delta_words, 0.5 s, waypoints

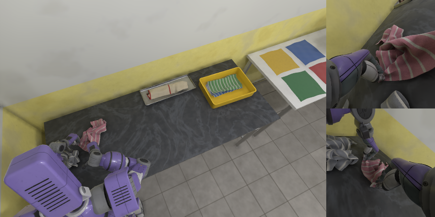R -477 1221 347, -8 99 12, -53 -14 84, 0, tips 15 39 125, 22 48 125, 3 47 125, -13 47 121. L -639 1292 427, 0 100 0, -18 0 -98, 0, tips 14 -38 125, 19 -52 126, 3 -52 126, -13 -47 122. Base. Camera 1308, 0 87 49, 100 0 0

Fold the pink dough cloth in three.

R right 11 up 41 away 45 tipaway 2 cw 2 tipleft 1 open 1t502525490i497487494m502494496r500500500 L left 11 up 60 away 9 tipaway 4 ccw 6t504473489i501515494m501509495r500500500 B500500500
